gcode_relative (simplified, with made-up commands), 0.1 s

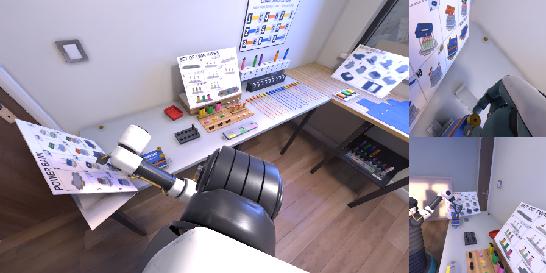R 434 -315 103, 0 -1 -100, 91 -41 1, 10, tips 18 29 125, 16 63 126, 6 44 69, -10 42 61, -22 41 56. Base. Head -69 47. Camera 37 -78 647, 22 -63 -74, -93 -36 3

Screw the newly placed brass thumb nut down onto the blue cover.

G91 G1 X0.0 Y0.0 Z0.0 A0.0 B0.0 C0.0 S14.0
M100 (thumb) -4.6 0.7 0.2
M100 (index) 4.3 -0.8 0.4
